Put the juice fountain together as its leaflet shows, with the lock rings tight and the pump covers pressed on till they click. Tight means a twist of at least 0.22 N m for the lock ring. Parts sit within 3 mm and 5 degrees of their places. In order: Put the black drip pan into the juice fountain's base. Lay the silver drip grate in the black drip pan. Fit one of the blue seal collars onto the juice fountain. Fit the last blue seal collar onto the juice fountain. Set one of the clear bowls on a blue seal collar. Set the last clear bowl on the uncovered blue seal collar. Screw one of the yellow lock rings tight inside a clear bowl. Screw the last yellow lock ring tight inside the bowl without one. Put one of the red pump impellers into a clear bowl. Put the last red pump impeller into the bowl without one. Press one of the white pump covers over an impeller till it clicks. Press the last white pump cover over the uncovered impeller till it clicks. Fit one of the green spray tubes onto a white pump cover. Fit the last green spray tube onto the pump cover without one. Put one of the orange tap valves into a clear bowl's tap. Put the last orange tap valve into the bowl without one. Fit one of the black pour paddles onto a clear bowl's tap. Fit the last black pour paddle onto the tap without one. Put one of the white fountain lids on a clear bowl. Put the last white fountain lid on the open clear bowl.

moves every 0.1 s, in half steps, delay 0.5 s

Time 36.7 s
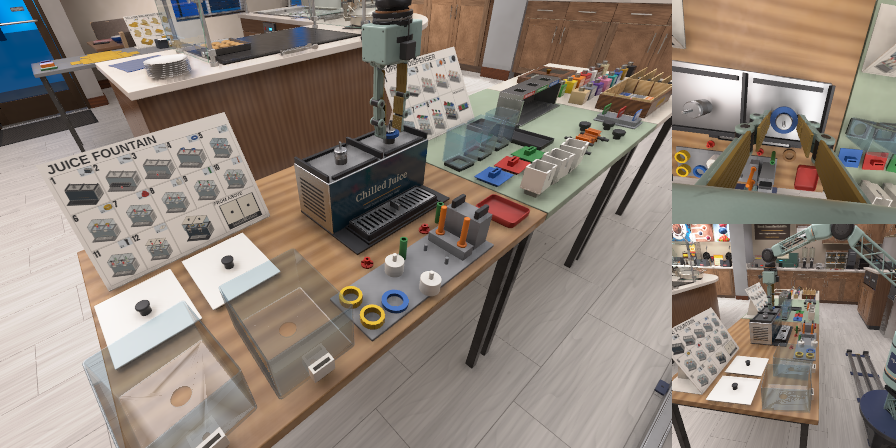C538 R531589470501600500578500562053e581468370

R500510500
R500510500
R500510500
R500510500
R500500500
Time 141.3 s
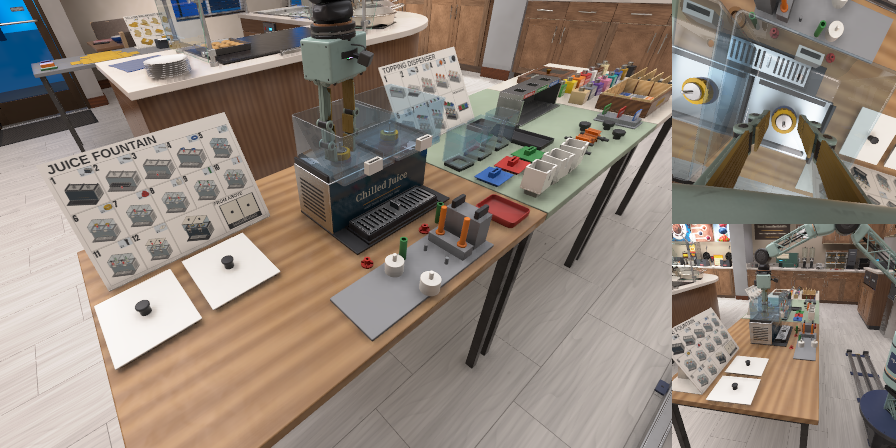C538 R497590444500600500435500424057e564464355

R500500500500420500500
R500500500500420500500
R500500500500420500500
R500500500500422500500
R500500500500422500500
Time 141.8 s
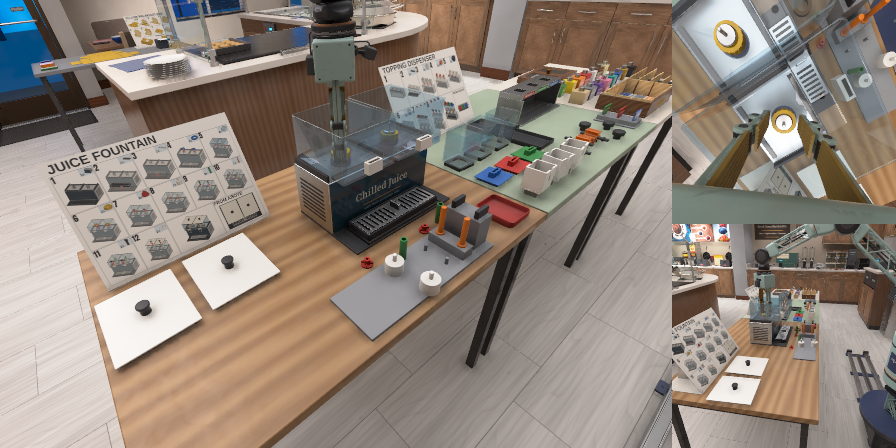C538 R497590444500600500497500400057e564464355

R500500500500420500500
R500500500500420500500
R500500500500422500500
R500500500500422500500
R500500500501420499500
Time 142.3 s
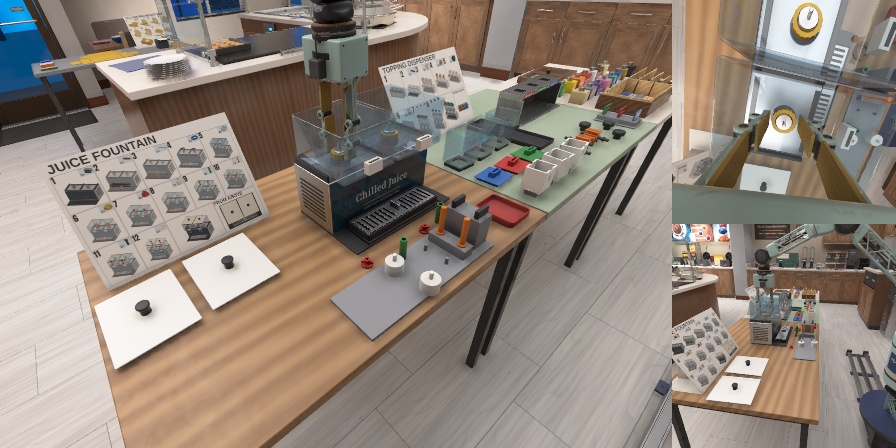C538 R497590444500600500573500432057e564464355

R500500500501420499500
R500500500500420500500
R501500501500422500500
R500500500500422500500
R500500500500420500500
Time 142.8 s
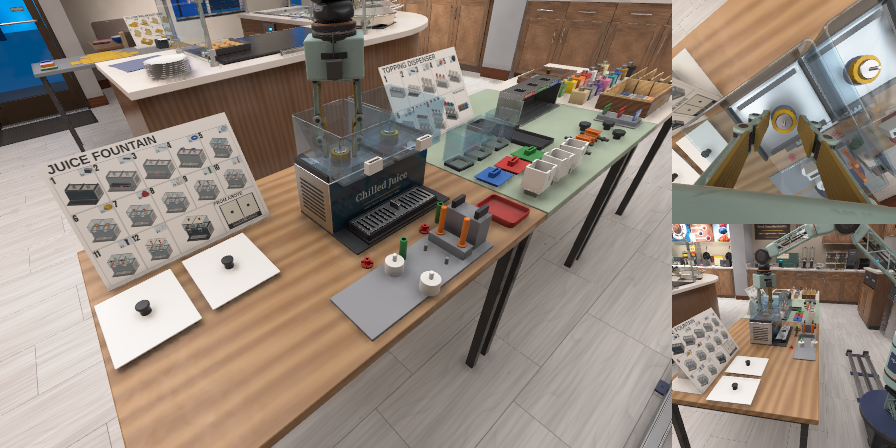C538 R497590443499600500600501503057e564464355

R500500500500420500500
R500500500500422500500
R500500500500422500500
R500500500500420500500
R500500500500420500500
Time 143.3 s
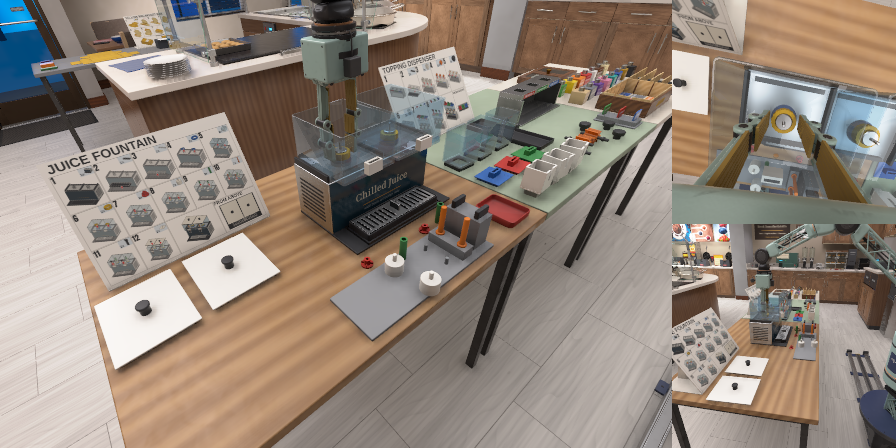C538 R498590444500600500575500566057e564464355

R500500500500420500500
R500500500500420500500
R500500500500422500500
R500500500501422499500
R500500500500420500500
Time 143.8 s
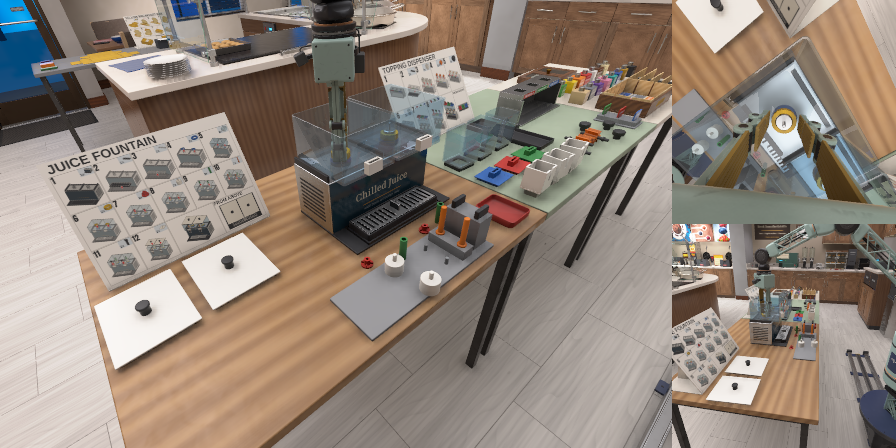C538 R497590444500600500499500600057e564464355

R500500500500420500500
R501500501500422500500
R499500499500420500500
R500500500500420500500
R500500500500422500500
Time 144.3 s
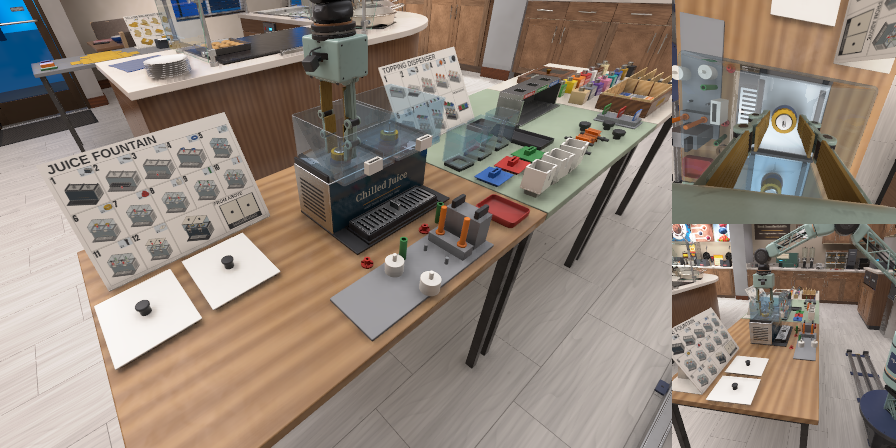C538 R497590444500600500429500571057e564464355

R500500500500422500500
R500500500500436500500
R500500500500468500500
hold
hold
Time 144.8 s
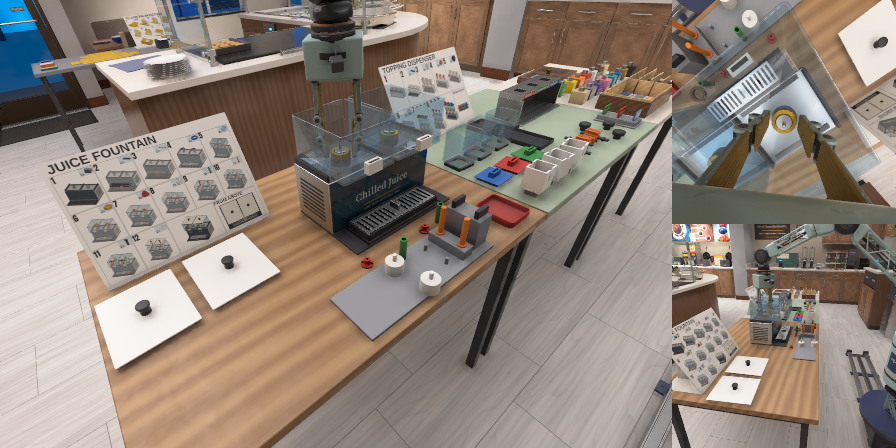C538 R497590444500600500400500501057e564464355

R500500500500502500478
hold
hold
hold
hold
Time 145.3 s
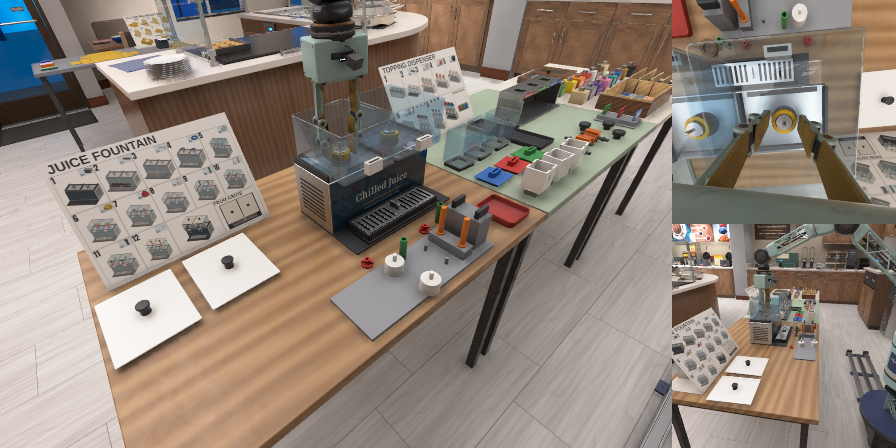C538 R497590444500600500410500457057e564464355

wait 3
R500500500500534500500
R500500500500568500500
R500500500500580500500
R500500500500580500500
R500500500500578500500
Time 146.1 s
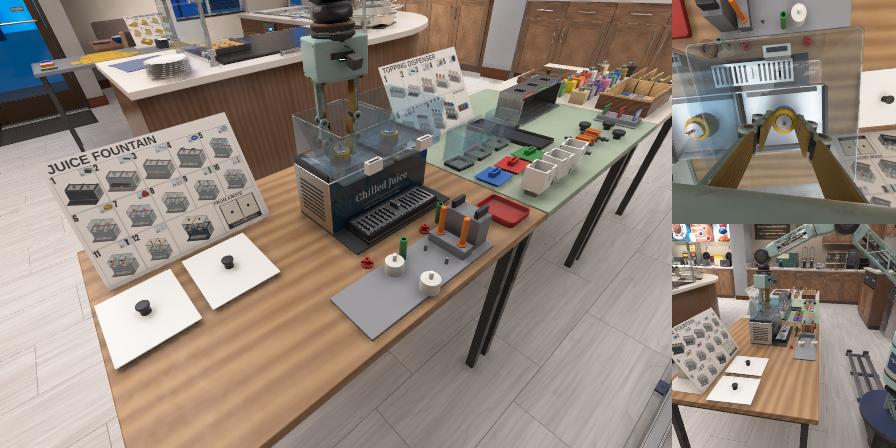C538 R497590444500600500409500458046e564464355

R500500500500578500500
R500500500500580500500
R500500500500580500500
R500500500500580500500
R500500500500580500500
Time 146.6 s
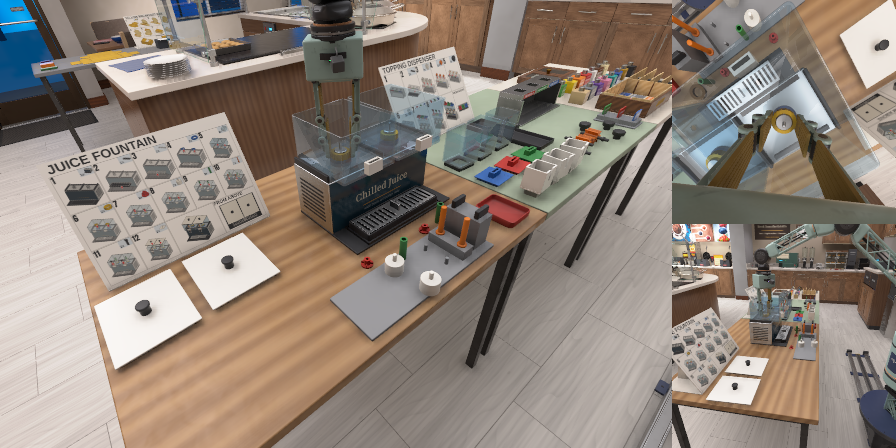C538 R497590444500600500401500513046e564464355

R500500500500580500500
R500500500500580500500
R500500500500580500500
R500500500500578500500
R500500500500578500500
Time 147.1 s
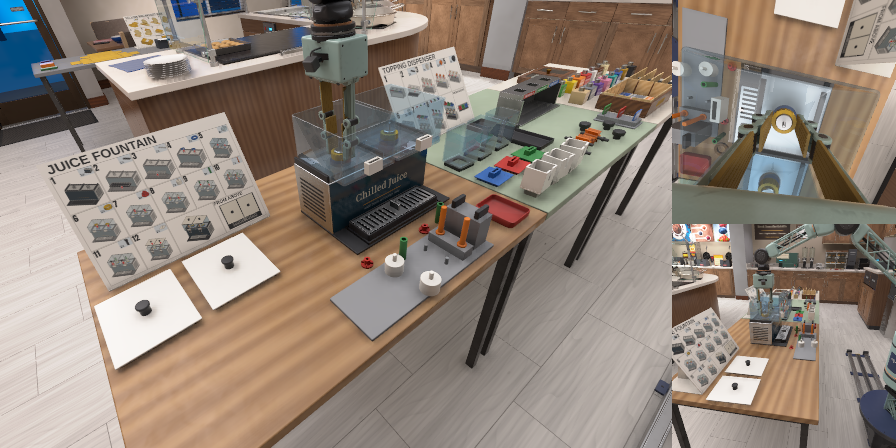C538 R497590444500600500432500574046e564464355

R500500500500580500500
R500500500500580500500
R500500500500580500500
R500500500500580500500
R500500500500580500500
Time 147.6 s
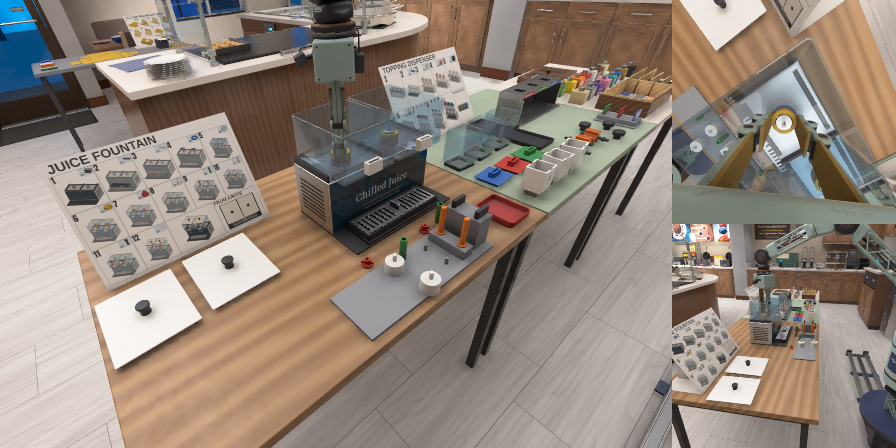C538 R497590444500600500511500599046e564464355

R500500500500580500500
R500500500500578500500
R500500500500578500500
R500500500500580500500
R500500500500580500500
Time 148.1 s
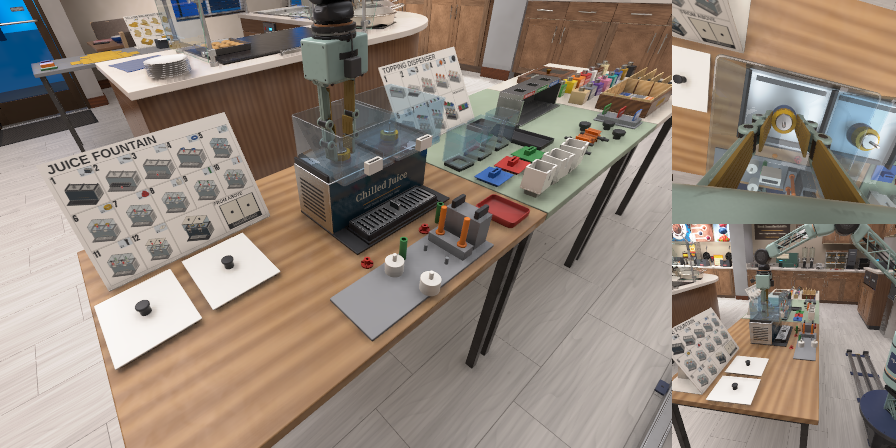C538 R497590444500600500573500569046e564464355

R500500500500580500500
R500500500500580500500
R500500500500580500500
R500500500500580500500
R500500500500578500500
